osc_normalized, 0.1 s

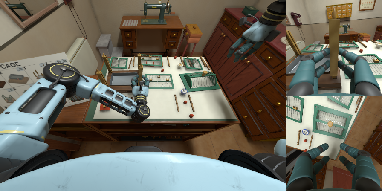R 522 -441 259, -1 0 -100, 37 -93 0, 26, tips 19 -21 130, 19 21 131, -19 21 131, -19 -21 131. L 500 17 122, 99 3 -11, 2 -100 -9, 12, tips 19 14 130, 19 -14 131, -19 -14 131, -19 14 130. Base. Head 0 57. Camera 124 -2 538, 54 0 -84, 0 -100 0

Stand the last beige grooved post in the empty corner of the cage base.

[0.000, 0.000, 0.000, 0.000, 0.000, 0.000, 0.52, 0.000, 0.000, 0.000, 0.000, 0.000, 0.000, 0.000, 0.000, 0.000, 0.000, 0.000, 0.000, 0.000, 0.000, -0.009, 0.000, 0.000, 0.000, 1.00, 0.000, 0.000, 0.000, 0.000, 0.000, 0.000, 0.000, 0.000, 0.000, 0.000, 0.000, 0.000, 0.000, 0.000, 0.000, 0.000, 0.000]
